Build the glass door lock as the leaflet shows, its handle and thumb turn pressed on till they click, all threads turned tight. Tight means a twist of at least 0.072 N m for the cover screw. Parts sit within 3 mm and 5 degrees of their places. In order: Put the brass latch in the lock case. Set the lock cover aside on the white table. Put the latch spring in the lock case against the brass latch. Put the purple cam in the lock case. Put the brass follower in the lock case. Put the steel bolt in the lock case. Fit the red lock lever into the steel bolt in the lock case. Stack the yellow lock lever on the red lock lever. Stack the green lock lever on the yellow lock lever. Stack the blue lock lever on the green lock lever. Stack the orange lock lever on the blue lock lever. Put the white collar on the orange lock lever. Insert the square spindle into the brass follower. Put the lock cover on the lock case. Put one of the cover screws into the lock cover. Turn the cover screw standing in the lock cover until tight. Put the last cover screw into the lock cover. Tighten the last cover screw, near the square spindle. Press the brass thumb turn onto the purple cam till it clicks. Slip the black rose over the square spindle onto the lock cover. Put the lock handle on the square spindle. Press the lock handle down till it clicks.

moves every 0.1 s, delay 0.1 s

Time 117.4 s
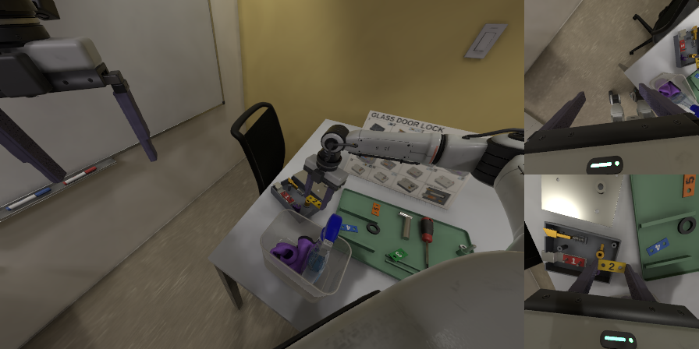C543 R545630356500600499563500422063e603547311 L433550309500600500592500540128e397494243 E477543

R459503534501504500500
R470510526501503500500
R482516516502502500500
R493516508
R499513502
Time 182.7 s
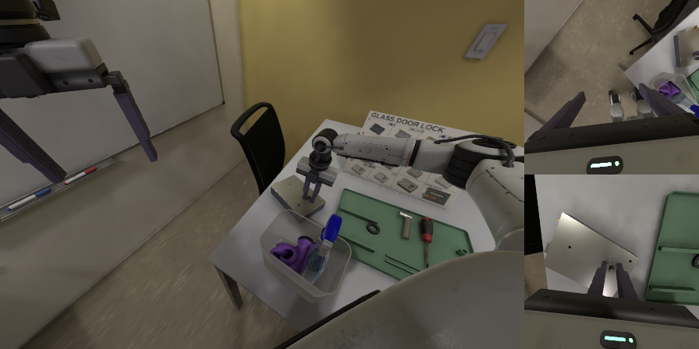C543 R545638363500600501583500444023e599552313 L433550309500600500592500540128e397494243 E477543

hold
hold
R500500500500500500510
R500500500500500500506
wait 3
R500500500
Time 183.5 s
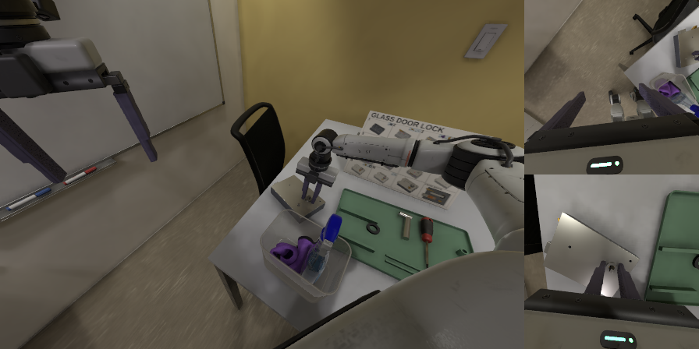C543 R545638363500600501583500445029e599552313 L433550309500600500592500540128e397495243 E477543

R500497500
R500492500
R501484499
R504477498
R512477493500500500490
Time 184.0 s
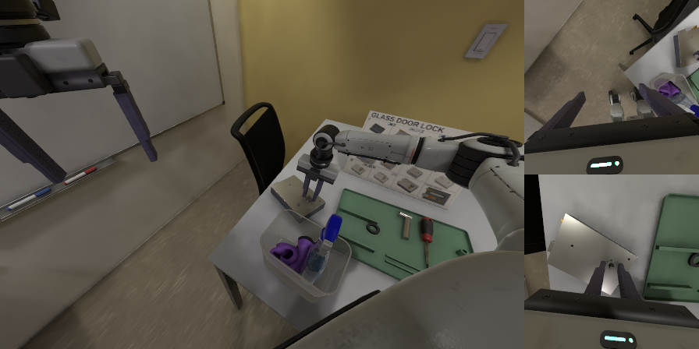C543 R546633362500600501583500445029e600551313 L433550309500600500592500540128e397494243 E477543

R525484485
R537492478500499500500
R547500472
R552504469499499500500
R553505468499499500500
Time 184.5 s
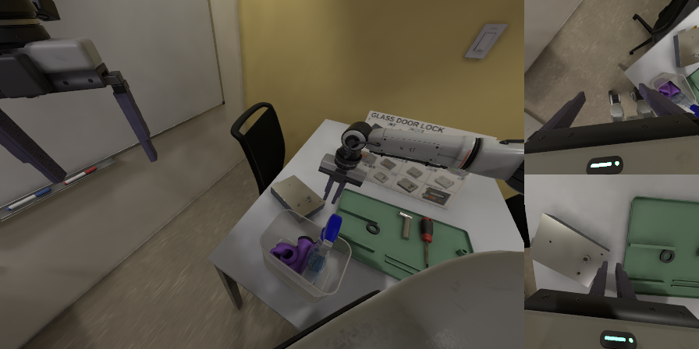C543 R564628352500600501584501445019e614546302 L433550309500600500592500540128e397495243 E477543

R552504468499499500500
R552504468499499500500
R553504468499499500500
R553504468499499500500e517484455
R553504468500499500500
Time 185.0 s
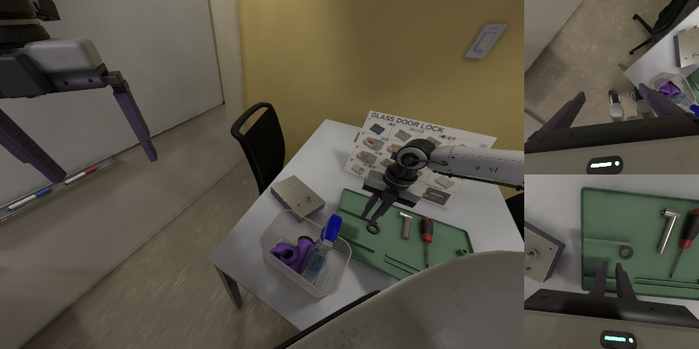C543 R593630334500600500585500447019e630536278 L433550309500600500592500540128e397495243 E477543

R552504469500499500500
R553505468
R553504469499499499500
R553504468e501490466
R553504468500499500500
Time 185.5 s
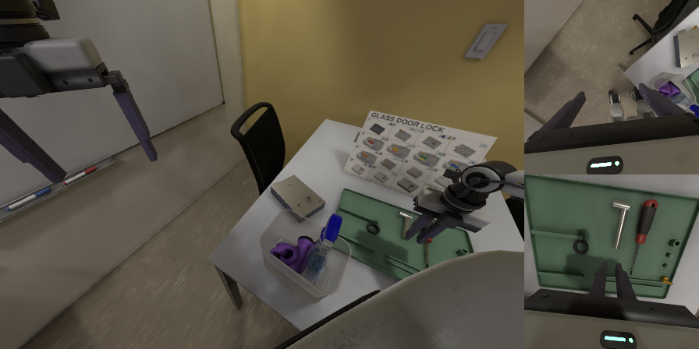C543 R622632317500600500586500449019e634527256 L433550309500600500592500540128e397494243 E477543

R553504469
R553504469500499500500
R547506472e499503483
R539510477500499499500e500507489
R527511484
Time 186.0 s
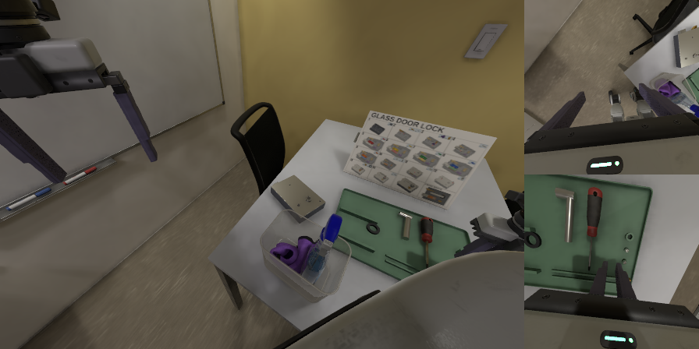C543 R649635301499600500586501450019e633525242 L433550309500600500592500540128e397494243 E477543

R514510492
R505507497
hold
hold
R500500500500499500500
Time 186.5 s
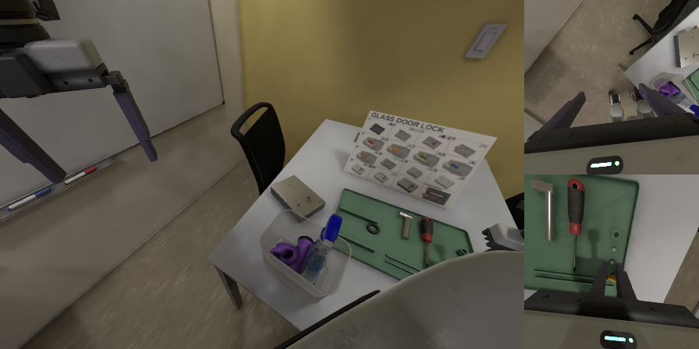C543 R655639298500600500587500450019e634527241 L433550309500600500592500540128e397494243 E477543

hold
hold
R500503501
R500507502
R501510502
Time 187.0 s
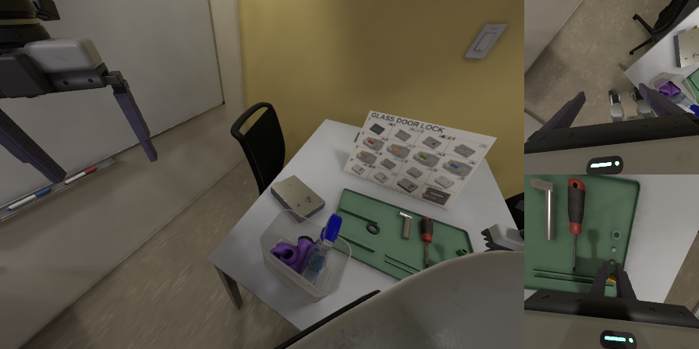C543 R655640298500600500587500451019e634527241 L433550309500600500592500540128e397494243 E477543

R501511501
R500509500
R500505500500500499481
hold
hold
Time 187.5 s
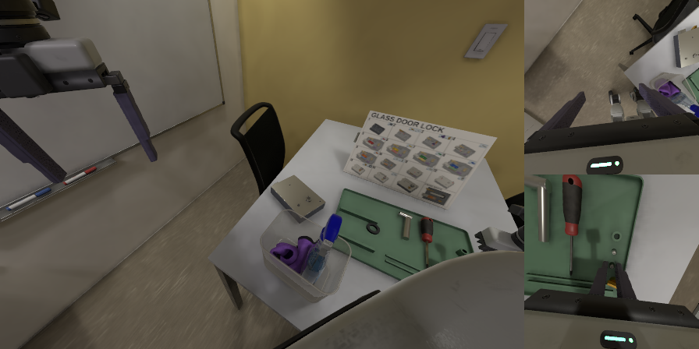C543 R655644299501600500587500451019e634529244 L433550309500600500592500540128e397494243 E477543

R500500500
hold
R500495500
R500488500
R499480501
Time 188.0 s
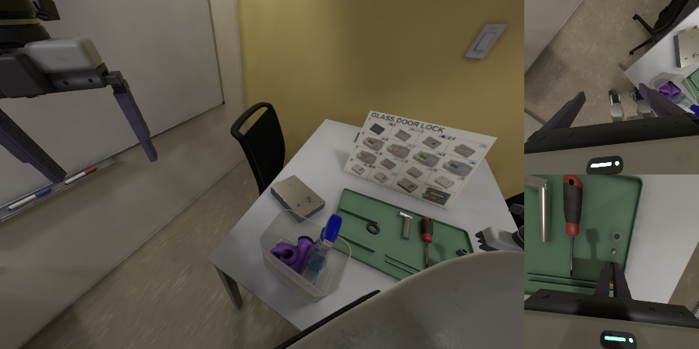C543 R655643299501600500587499451008e634528244 L433550309500600500592500540128e397494243 E477543

R495475503e498493490
R485476509e498493493
R473481517e499493502
R462489525499500501500e501497513
R454494532499499501500e502500521
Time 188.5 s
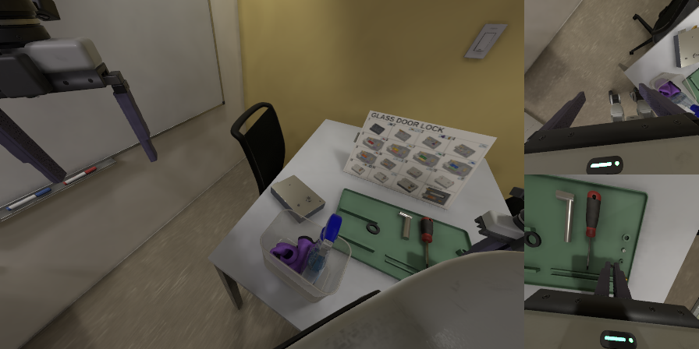C543 R646631304501600500587499451008e633524241 L433550309500600500592500540128e397495243 E477543

R450497534e502503527
R448497533e502508527
R448497533
R449497534501499501500
R449497534
